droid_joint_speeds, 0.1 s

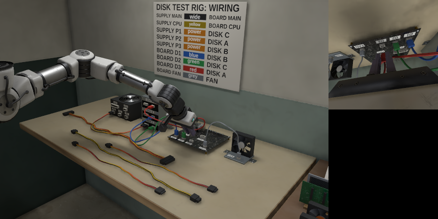R joints -22 99 104 96 -60 -70 -88, 857 -211 63, 59 4 -80, -6 100 0, 15. Torso joints 651. Base. Camera 29 -907 549, 66 67 -34, 71 -70 0

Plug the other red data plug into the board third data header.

[0.02, -0.03, 0.14, 0.01, 0.07, 0.10, -0.11, 1.00, 0.003, 0.000, 0.000, 0.00]
